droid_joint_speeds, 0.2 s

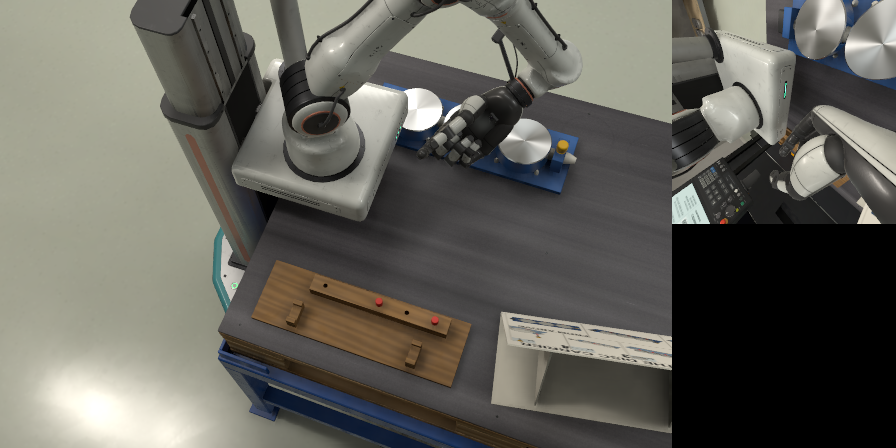R joints -32 35 115 -60 122 -74, 280 33 396, -41 -88 25, -43 -5 -90, 16, tips 21 40 177, 22 93 178, 9 62 105, -14 57 94, -30 56 85. Torso joints 440. Base. Camera 505 -752 1748, -23 38 -90, 93 36 -9

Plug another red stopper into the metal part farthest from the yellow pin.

[0.33, 0.10, -0.02, -0.15, 0.21, 0.41, 0.88, 0.000, 0.000, 0.000, 0.000, 0.000, 0.000, 0.000, 0.000, 0.000, 0.000, 0.000, 0.000, 0.000, 0.000, 0.000, 0.000, 0.000, 0.000, 0.00]
